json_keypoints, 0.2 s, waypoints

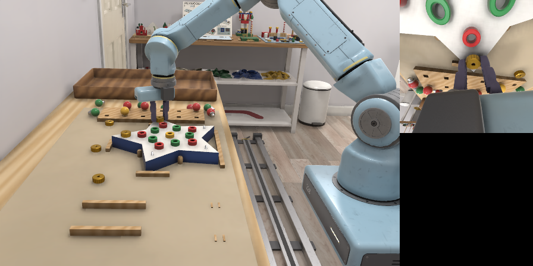R 561 -246 824, 0 0 -100, 92 40 0, 23. Base. Camera 497 737 1181, -4 -92 -38, -100 3 3
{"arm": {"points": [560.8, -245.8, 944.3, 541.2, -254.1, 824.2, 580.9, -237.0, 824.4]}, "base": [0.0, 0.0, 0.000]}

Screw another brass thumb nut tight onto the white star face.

{"arm": {"points": [559.7, -240.7, 943.3, 550.1, -240.4, 823.3, 570.1, -240.8, 823.3]}}
